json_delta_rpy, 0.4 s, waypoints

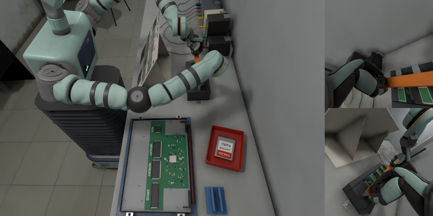R 618 -63 110, 0 0 -100, -18 98 0, 20, tips 13 20 104, 20 54 105, 5 52 105. L 615 131 110, 0 0 -100, -82 -58 0, 19, tips 12 -22 104, 20 -54 105, 5 -54 104. Base. Camera 532 -664 743, -10 58 -81, 99 4 -9

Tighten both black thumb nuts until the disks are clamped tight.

{"right": {"position": {"x": 0.1, "y": -0.8, "z": 0.6}, "rotation": {"roll": -0.1, "pitch": 0.3, "yaw": -31.0}, "grip": 0.05, "thumb": {"thumb_x": 1.8, "thumb_y": 21.7, "thumb_z": -6.7}, "index": {"index_x": -1.8, "index_y": -11.7, "index_z": -3.5}, "middle": {"middle_x": 0.1, "middle_y": -10.1, "middle_z": -4.8}}, "left": {"position": {"x": 0.0, "y": 0.2, "z": 0.9}, "rotation": {"roll": -0.1, "pitch": 0.0, "yaw": -33.9}, "grip": 0.06, "thumb": {"thumb_x": 3.2, "thumb_y": -24.7, "thumb_z": -9.2}, "index": {"index_x": -2.0, "index_y": 13.9, "index_z": -5.0}, "middle": {"middle_x": -0.3, "middle_y": 10.1, "middle_z": -4.6}}, "base": {"forward": 0.2, "left": 0.0, "turn_left": 0.0}}
